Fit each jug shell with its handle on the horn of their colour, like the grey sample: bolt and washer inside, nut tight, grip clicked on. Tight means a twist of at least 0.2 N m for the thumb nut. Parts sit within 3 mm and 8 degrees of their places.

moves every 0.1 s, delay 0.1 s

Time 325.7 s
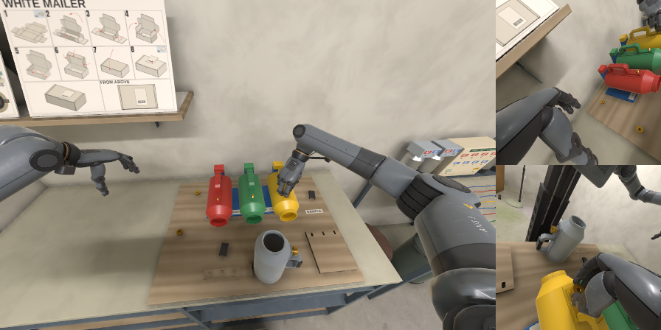C541 R543632358501600501416502447016t516536621i525568624m506569624r487541561e603569295 L402596341500600501466501406087t517505623i528402625m506401625r483401621e375559230 E495541

R500500499501554502500m500474487r500501497e537489466
R500500500501553502500t507539476i498478492m500475488
R500500501501547501500t503521491i499489497m500487495r500500499
R500499501501537501500t500499500i500499500m500499500r500499502
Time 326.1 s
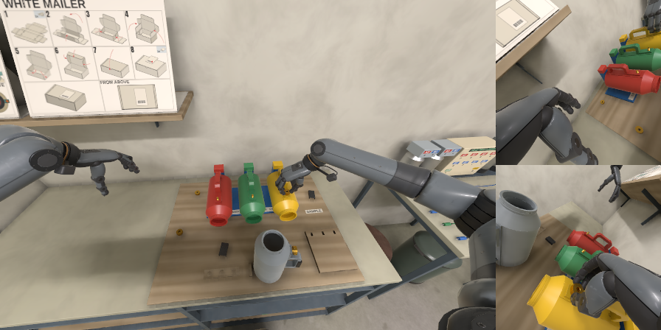C541 R544632358502600501402501522015t516537621i525568624m506568624r487541558e617564282 L402596341500600502466501406087t517505623i528402625m506401625r483401621e375559230 E495541

R499500501501517501500i500501500m500501500
R500500501500494501500t500499500i500502500m500501500
R501501501500474500500t500499500i500502500m500502500
R500501501500459499500
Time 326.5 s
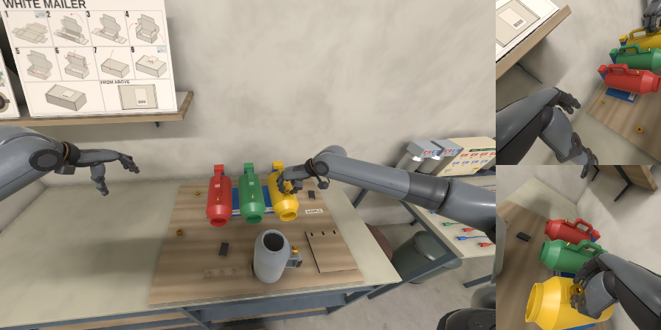C541 R544632359501600501406501534021t516533622i526571624m506570625r487540560e617564282 L402596341500600502466501406087t517505623i528402625m506401625r483401621e375559230 E495541

R499500500499450499500
R499499500499445500500m500499500e465510536
R499499500499444500500m500497500
R499499500499444499500
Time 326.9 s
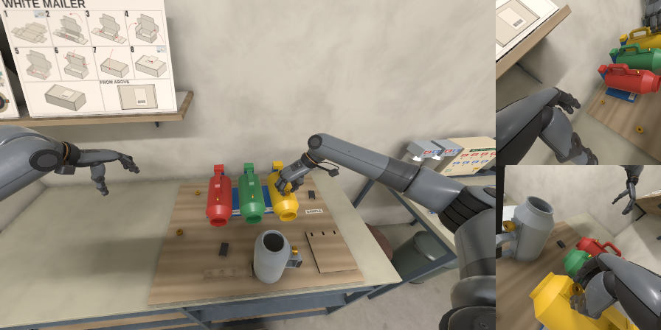C541 R544632359500600502407501462022t516532622i526572624m506571625r487540560e603568295 L402596341500600502466501406087t517505623i528402625m506401625r483401621e375559230 E495541

R500499499499450498500t501499502i500501501r500500507
R500499499499461499500t502512497i499493499m500491497r500500506
R500500499499479499500t505532485i499482495m500482492r500501502
R500500499499503499500t506538479i498479493m500479490r500500497e501497499
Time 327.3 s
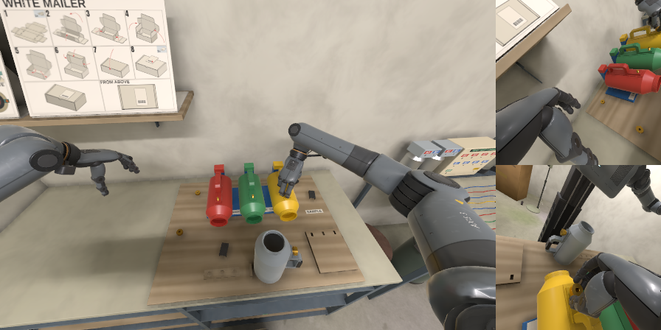C541 R543632358500600501449501414018t517534623i526570624m506568625r487540565e591569303 L402596341500600501466501406087t517505623i528402625m506401625r483401621e376559230 E495541

R501499499500525500500t504531484i499483495m500483492r500500497e519497490
R501499499501542501500t505534482i498479493m500480491r500500497
R501499499501552501500t507537479i498476492m500478490r500500497
R501499499500555501500t508540476i498474491m500476489e542493465
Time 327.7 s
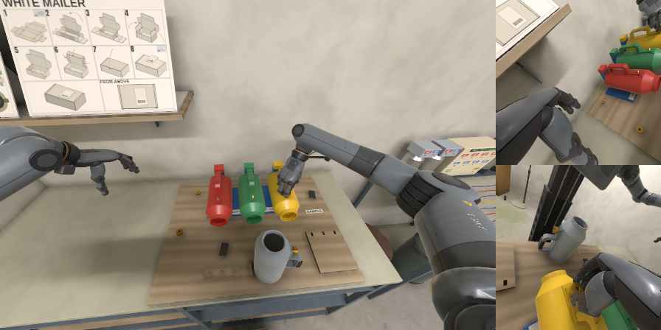C541 R543632358501600502418502443015t515536622i526570624m506566624r487541561e603569296 L402596341500600501466501406087t517505623i528402625m506401625r483401621e375559230 E495541

R500499499500555502500i498475491m500477489r500501497
R500499500501554501500t508537479i498477492m500479490
R500499500501549501500t507533482i498479493m500481491r500501498
R500499500501539502500t507531484i498480494m500483492r500501498
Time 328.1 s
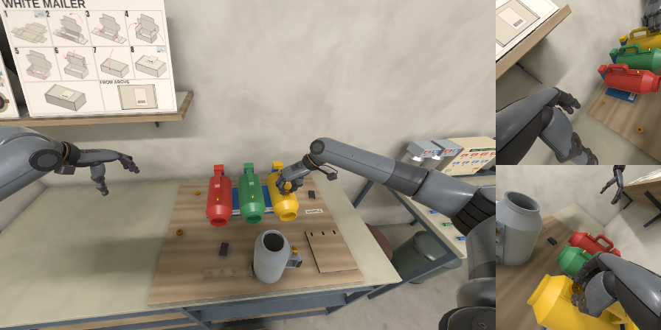C541 R544632358502600500402502519014t515536622i526570624m506565624r487542558e616564283 L402596341500600501466501406087t517505623i528402625m506401625r483401621e375559230 E495541

R499499500501526502500t507529486i498481495m500484493e509489489
R499498500501512501500t507528487i499482495m500485493r500501499
Rt505521491i499485496m500489495r500501499
R499499501t504517494i499487497m500491497
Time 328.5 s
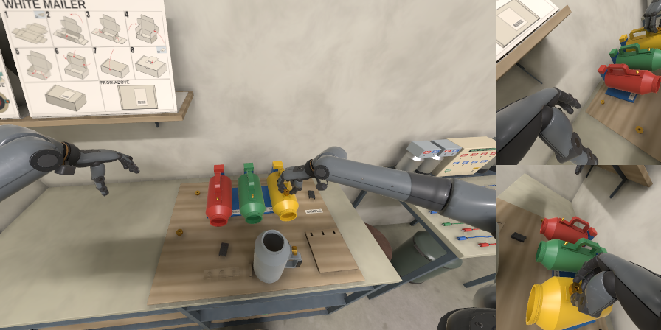C541 R543632358500600501413500549015t516536622i526570625m506565624r486543556e619561279 L402596341500600501466501406087t517505623i528402625m506401625r483401621e375559230 E495541

Rt504518493m500491496
R499499500t502512496i499492498m500495498
R498500499t500503499i500499500m500499500
R498501499500494500500t499500500i500501500m500501500
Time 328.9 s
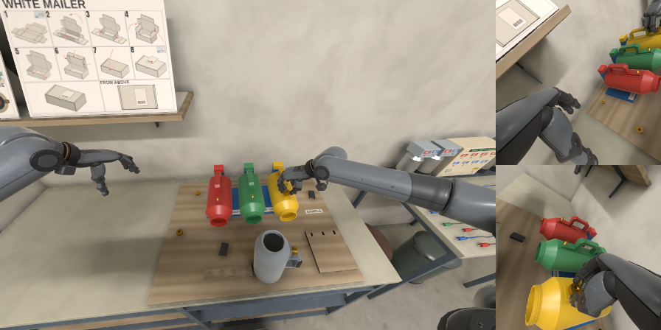C541 R543632358501600501412500548016t517534622i526570625m506564624r486543556e619561280 L402596341500600501466501406087t517505623i528402625m506401625r483401621e375559230 E495541

R500501499500478499500t500500499i500502500m500502500
R500501500500464499500t500499500i500502500m500503500
R499500500499455500500t500499500i500503500m500503500
R499500500499450500500t500499500m500503500
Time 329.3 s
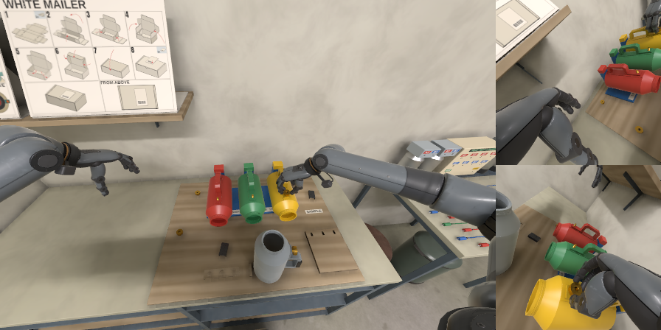C541 R543632358501600501401501513021t517532622i526572625m506567625r486543556e613565286 L402596341500600502466501406087t517505623i528402625m506401625r483401621e375559230 E495541

R500499501500447499500t500499499i500500499
R500500500500445499500t500497501i500498500m500499500r500498505
R500500500499445498500t500496501i499493500m500495500r501497511e457502533
R500500500499447498500t500496501i499489500
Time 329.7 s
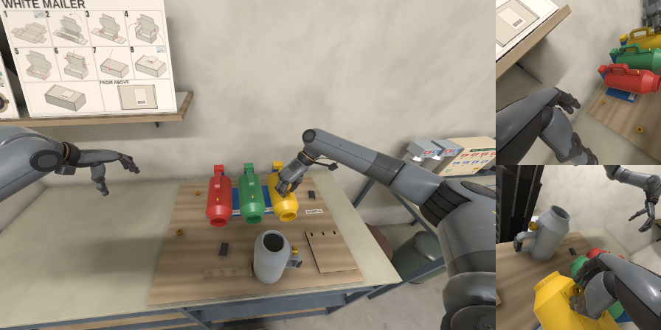C541 R543632358499600502421500439025t517529623i526573624m506569625r487542558e597569299 L402596341500600501466501406087t517505623i528402625m506401625r483401621e375559230 E495541

Ri500495500m500495500
R501500500500502499500i500495500m500501500
R503500500501529499500t501514496i500495498m500494497r500500499
R503500499501545500500t504534486i499484494m500485492r500500497e536497476
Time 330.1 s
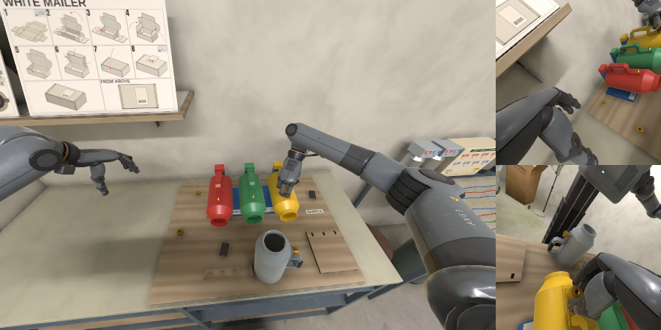C541 R543632358500600501439501421022t517527623i525565625m506565625r487540567e596569300 L402596341500600501466501406087t517505623i528402625m506401625r483401621e376559230 E495541

R502500499500553501500t507548473i498476489m500476487
R501499500500555501500t508546473i498475489m500475487r500500497
R500499500500555501500i498474489r500500497
R500500500501554501500t509541477i498476490m500476488e531482468
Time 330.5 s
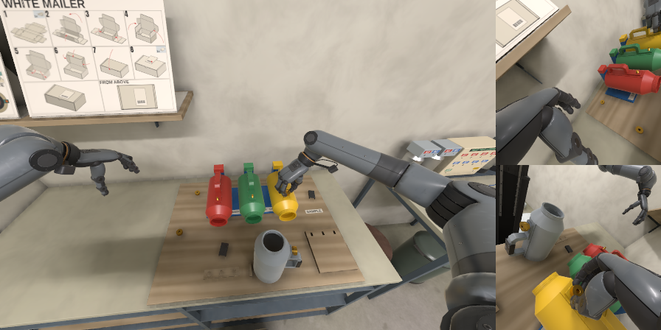C541 R543632358501600501401501485015t515533622i525564624m506565624r487540563e612566288 L402596341500600501466501406087t517505623i528402625m506401625r483401621e375559230 E495541

R501500500501546501500t504521492i499488496m500488495r500500499
R501499500501535501500t500499500i500499500m500499500r500500502
R500500500501515501500i500501500m500501500
R500500500501492500500t500499500i500502500m500501500
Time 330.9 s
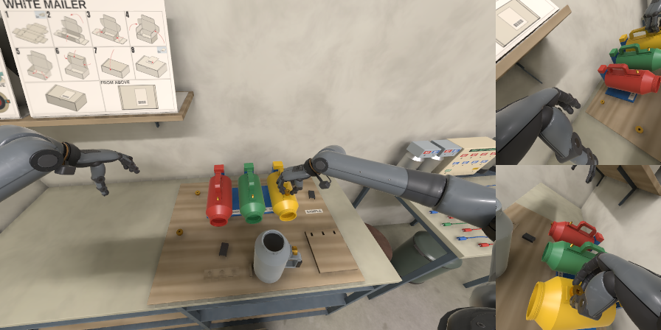C541 R543632358501600501410500543019t515530622i525565624m506566625r487540563e618561280 L402596341500600501466501406087t517505623i528402625m506401625r483401621e375559230 E495541

R501500501500473499500t500499499m500502499
R501500501499459499500i500502500
R500500501499451500500
R499500501499447500500
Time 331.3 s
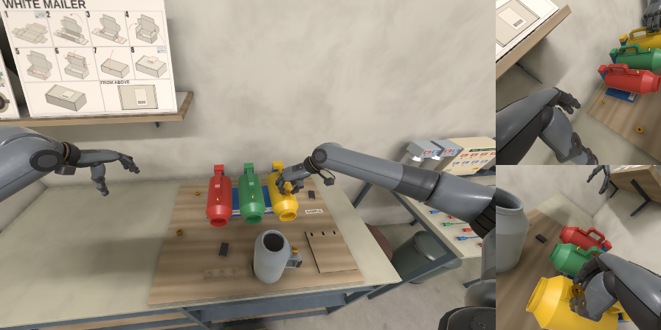C541 R543632358501600501400501500023t515529622i525569624m506568624r487540564e611566288 L402596341500600502466501406087t517505623i528402625m506401625r483401621e375559230 E495541

R500500500500445499500i500499499e461508535
R500500500500445499500
R500499500500451498500t502500502i500496500m500497501r500500503
R500500500499462498500i500498501
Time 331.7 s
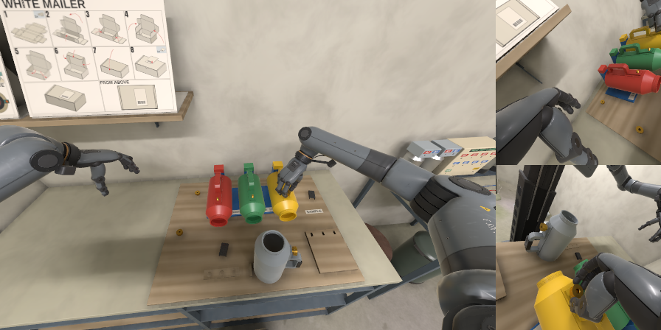C541 R543632358499600501430500429023t515529622i525568624m506568624r487540564e595569301 L402596341500600501466501406087t517505623i528402625m506401625r483401621e375559230 E495541

R501500500499480498500i500498501m500496501
R501500500500503499500t501505499i500498500m500497499
R501500499501525500500t503526490i499488496m500488494r500500498e521496489
R502500499501542500500t506542478i498479491m500479489r500500497
